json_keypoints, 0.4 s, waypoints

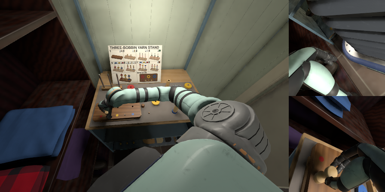R 447 -55 914, 0 0 -100, 86 51 0, 18, tips 12 23 104, 18 55 106, 3 52 105. L 39 246 467, -25 13 -96, -85 44 28, 81, tips 13 10 103, 18 -89 104, 3 -90 105. Base. Head -36 48. Camera 87 -47 1435, 50 -39 -77, -58 -81 4
{"right": {"points": [447.5, -55.0, 1034.3, 430.9, -64.3, 914.3, 463.3, -44.9, 914.2], "thumb": [12.2, 23.2, 104.3], "index": [18.1, 54.8, 106.1], "middle": [3.5, 52.5, 104.7]}, "left": {"points": [69.7, 230.8, 581.7, -3.4, 268.7, 480.9, 82.2, 224.2, 452.4], "thumb": [12.7, 10.4, 103.3], "index": [17.8, -89.0, 104.3], "middle": [3.4, -89.5, 105.2]}, "base": [0.0, 0.0, 0.000], "head": [-0.621, 0.836]}

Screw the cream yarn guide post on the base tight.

{"right": {"points": [446.8, -53.0, 1034.7, 435.1, -53.4, 914.7, 457.8, -52.8, 914.7], "thumb": [16.8, 35.8, 100.9], "index": [16.9, 43.7, 102.8], "middle": [3.5, 51.3, 104.0]}, "left": {"points": [69.7, 231.0, 581.6, -3.4, 268.8, 480.8, 82.2, 224.3, 452.2], "thumb": [12.7, 10.3, 103.3]}}
